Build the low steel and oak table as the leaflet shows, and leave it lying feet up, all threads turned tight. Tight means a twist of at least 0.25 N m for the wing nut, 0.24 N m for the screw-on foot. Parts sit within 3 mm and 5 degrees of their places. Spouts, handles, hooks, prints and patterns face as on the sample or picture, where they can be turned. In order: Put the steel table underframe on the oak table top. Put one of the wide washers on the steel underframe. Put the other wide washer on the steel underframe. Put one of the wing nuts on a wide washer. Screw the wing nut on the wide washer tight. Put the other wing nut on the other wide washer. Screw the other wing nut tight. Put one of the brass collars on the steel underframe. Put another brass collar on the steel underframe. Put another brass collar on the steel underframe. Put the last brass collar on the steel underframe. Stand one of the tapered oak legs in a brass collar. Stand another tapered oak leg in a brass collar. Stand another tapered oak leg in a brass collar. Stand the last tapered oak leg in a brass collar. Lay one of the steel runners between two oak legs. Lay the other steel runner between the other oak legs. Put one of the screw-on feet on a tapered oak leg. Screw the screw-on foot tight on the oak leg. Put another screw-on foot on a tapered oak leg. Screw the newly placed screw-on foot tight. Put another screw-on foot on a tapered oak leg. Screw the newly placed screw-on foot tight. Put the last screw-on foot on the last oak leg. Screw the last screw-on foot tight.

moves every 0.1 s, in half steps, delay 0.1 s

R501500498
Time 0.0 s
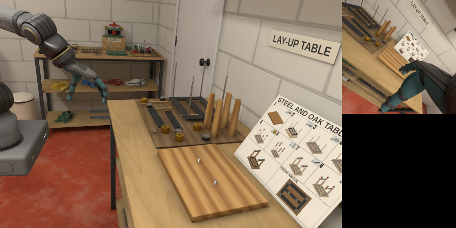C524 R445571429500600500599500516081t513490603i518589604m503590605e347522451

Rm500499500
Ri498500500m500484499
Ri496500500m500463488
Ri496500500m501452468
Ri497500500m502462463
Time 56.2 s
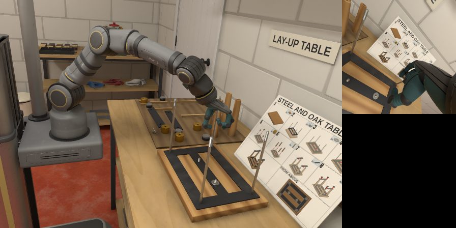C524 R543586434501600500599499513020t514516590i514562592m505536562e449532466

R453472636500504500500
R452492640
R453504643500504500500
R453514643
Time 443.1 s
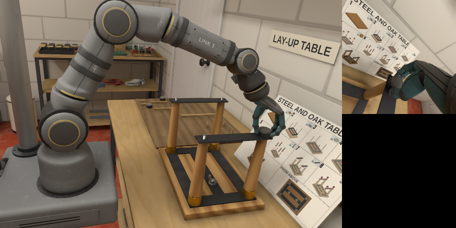C524 R573578411498600501597502474028t512519604i520560605m506560605e474514401

R504498501495650496500t504514497i498492498m499494498
R504498501494650498500t503513497i499493498
R503498500496640499500t502509498i499495499m500497499
R502498501496598499500t501504499i500499500m500499500
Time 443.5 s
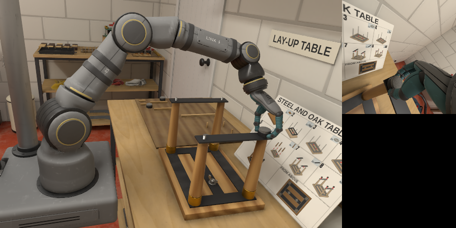C524 R574578411499600501549501413029t513517605i520559605m505558605e485527413

R499500502498552499500t501501500i501501500m501501500
R499500502498510499500t501500500i501503500m500502500
R499500502500480500500t501499500i500503500m500502500
R500498500499438502500t501498500i500503500m500502500
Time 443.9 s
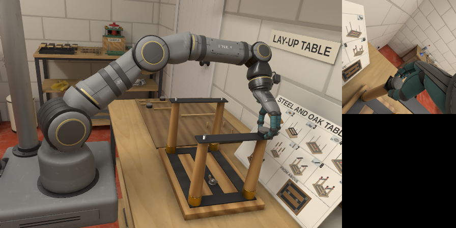C524 R574578411500600500522500402032t513516605i521561605m505561605e489532415

R501498498499402502500t501495500i500505500m500505500
R498498499500374500500t500496500i500504500
R497500500500362500500t500498500
R497500500501358498500
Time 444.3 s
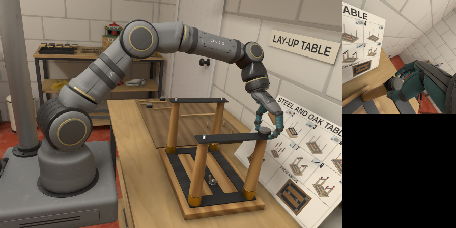C524 R574578411499600500566501425041t513512605i521565605m505565605e478519408

R497500500501358498500
R498498499501362498500t499501500
R501498498500366497500
R503496500501364496500
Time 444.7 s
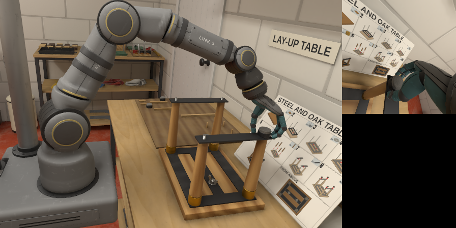C524 R573578411498600501600502491041t513512605i520566605m504567605e473512395

R504496498501362496500m501499500
R504496495503358497500
R504496498504356498500t500502500i500498500m500498500
R504496498506354500500t500505500i500495500m500495500
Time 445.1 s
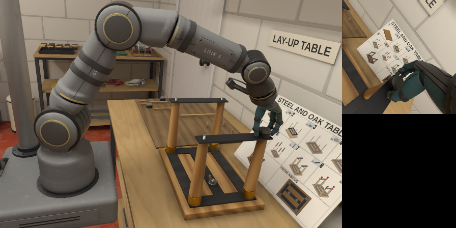C524 R573578411499600498580502560040t512513605i520566605m505566605e480516384

R503496497506360500500t500505500
R501498496506394500500t500505500i500495500m500495500
R500500494503438500500t500501500i500498500m500498500
Rt500511498i499496500m500496499
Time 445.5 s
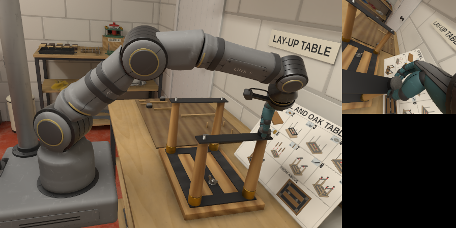C524 R574577411501600500523500597032t514516605i520560605m505560605e493528379

Rt501523494i498491498m500491497
Rt501523493i498490497
Rt501522494i499488497m500489497
Rt501520494
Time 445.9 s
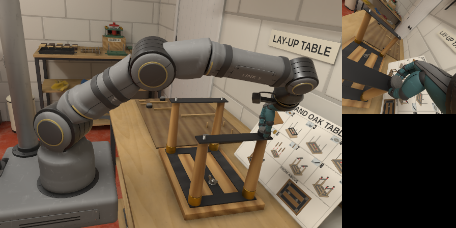C524 R574578411500600500517500599028t513519604i520560605m506559605e494530379

Rt501519495
R500500500500508500500t501518495i499489498m499491497
R500500500500542500500t502519495
R500500500500586500500t502520494
R500500500500620500500t502517496i498491498m500493498
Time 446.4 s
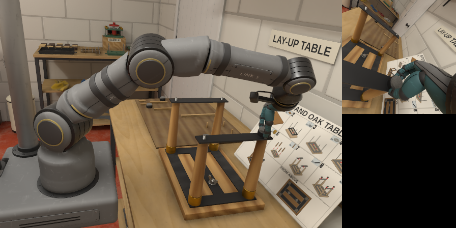C524 R574578411500600500533500594028t513518604i521559605m505559605e490525379

R500500500500638500500t502514497i499493498m500494498
R498502499500642500500t502515496
R498502499500640500500t502517496i499492498m500493498
R498502499501636498500t503519495i499491498m500492498
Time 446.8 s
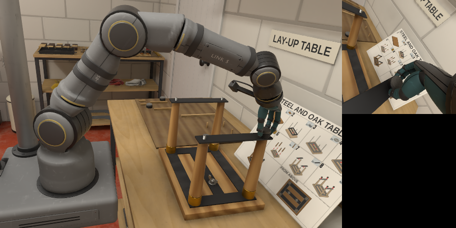C524 R574578411499600499588502547028t513519604i520560605m505559605e477514387

R500500500500634497500t503521494i498489497m500490497
R502500501500636497500t503522493i498488497
R502500501498642496500t503521494
R503500500497646497500m500489496
